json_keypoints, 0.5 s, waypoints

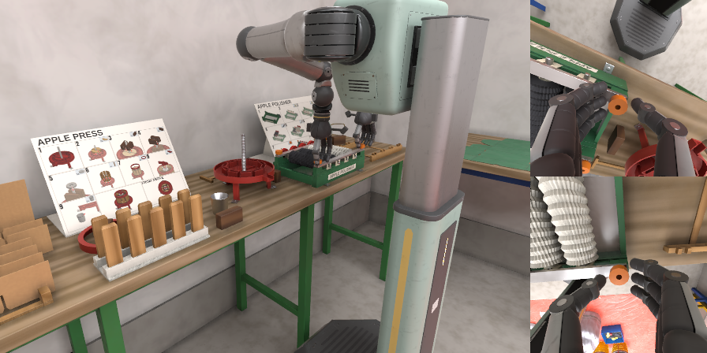R 329 -404 114, 0 0 -100, -1 -100 0, 36, tips 0 -28 145, 23 25 146, 0 26 146, -23 25 146. L 327 -97 111, 0 1 -100, -34 94 0, 35, tips 0 28 145, 23 -25 147, 0 -25 147, -23 -25 147. Base. Camera -423 928 499, 67 -66 -34, -70 -71 -1
{"right": {"points": [329.9, -404.2, 233.6, 329.7, -376.3, 113.6, 329.2, -432.5, 113.7], "thumb": [0.0, -27.7, 144.6], "index": [23.0, 24.8, 146.4], "middle": [0.0, 26.2, 146.3], "ring": [-23.0, 24.8, 146.3]}, "left": {"points": [326.3, -97.7, 231.1, 317.2, -71.0, 111.2, 336.0, -122.9, 111.0], "thumb": [0.0, 27.7, 144.9], "index": [23.0, -25.0, 146.7], "middle": [0.0, -25.3, 146.9], "ring": [-23.0, -25.1, 146.7]}, "base": [0.0, 0.0, 0.000]}

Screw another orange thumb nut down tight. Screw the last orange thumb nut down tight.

{"right": {"points": [330.2, -406.1, 233.7, 319.6, -386.8, 113.7, 339.9, -425.7, 113.7], "thumb": [0.0, -21.2, 144.6], "index": [23.0, 18.2, 146.3], "middle": [0.0, 19.5, 146.3], "ring": [-23.0, 18.5, 146.3]}, "left": {"points": [327.8, -100.8, 231.2, 311.2, -84.6, 111.4, 343.4, -114.3, 111.0], "thumb": [0.0, 19.9, 144.9], "index": [23.0, -17.4, 146.7], "middle": [0.0, -21.2, 146.5], "ring": [-23.0, -17.5, 146.7]}, "base": [0.0, 0.1, 0.000]}
